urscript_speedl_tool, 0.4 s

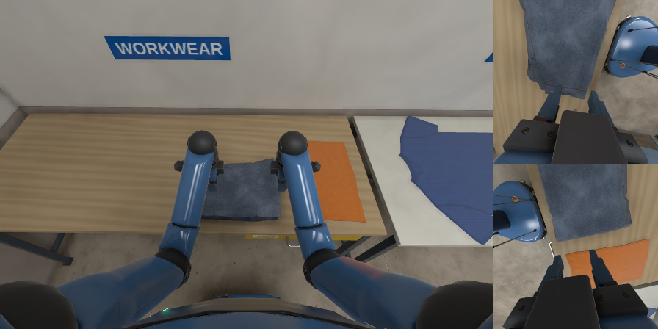R 122 694 417, -1 100 9, 0 -9 100, 52. L -118 692 416, 1 100 9, -1 9 -100, 53. Base. Head 0 55. Camera 1750, 0 82 57, 100 0 0

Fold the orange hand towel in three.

speedl(in_tool([0.000, 0.000, 0.000, 0.00, 0.00, 0.00]), a=5) # right
rq_move(115) # right
speedl(in_tool([0.000, 0.000, 0.000, 0.00, 0.00, 0.00]), a=5) # left
rq_move(112) # left
set_base([-0.017, -0.267, 0.005])
set_head([0.00, 0.00])
